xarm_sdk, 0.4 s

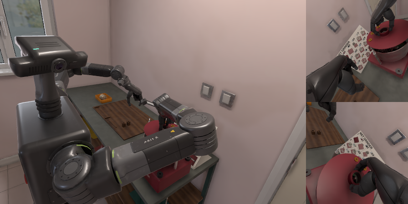R 499 22 292, 0 -1 -100, 87 50 0, 41, tips 15 17 124, 24 73 125, 7 74 125, -10 43 56, -22 42 51. L 465 268 333, 0 0 -100, -89 46 0, 29, tips 15 -16 124, 15 -77 125, 6 -44 74, -10 -40 66, -22 -39 60. Base. Camera -46 -549 812, 56 71 -43, 80 -59 8
right.set_servo_cartesian([499.0, 21.8, 292.0, -179.9, 0.3, 119.9])
right.set_gripper_position(366)
right.move_thumb(15.4, 17.0, 124.4)
right.move_index(23.9, 72.7, 125.3)
right.move_middle(6.7, 73.9, 125.4)
right.move_ring(-10.4, 43.0, 56.1)
right.move_little(-22.0, 42.1, 50.5)
left.set_servo_cartesian([464.9, 268.3, 332.6, -179.9, -0.1, -117.6])
left.set_gripper_position(260)
left.move_thumb(15.0, -16.1, 124.3)
left.move_index(15.0, -77.0, 125.4)
left.move_middle(5.9, -43.9, 74.5)
left.move_ring(-10.0, -40.1, 65.9)
left.move_little(-21.7, -39.2, 59.7)
base.move(0.0, 0.0, 0.0)

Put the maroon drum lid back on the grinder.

right.set_servo_cartesian([499.6, 22.0, 280.1, -180.0, 0.4, 119.9])
right.set_gripper_position(233)
right.move_thumb(18.4, 47.1, 116.4)
right.move_index(21.1, 56.9, 121.6)
right.move_middle(5.8, 59.0, 120.4)
right.move_ring(-10.6, 43.2, 56.1)
right.move_little(-21.5, 42.1, 50.3)
left.set_servo_cartesian([464.8, 268.3, 332.7, -179.9, -0.1, -117.6])
left.set_gripper_position(261)
left.move_thumb(14.5, -16.9, 124.3)
left.move_index(14.9, -76.8, 125.3)
left.move_middle(5.8, -43.9, 74.4)
left.move_ring(-10.0, -40.2, 65.8)
left.move_little(-21.5, -39.2, 59.7)
base.move(0.0, -0.1, 0.0)
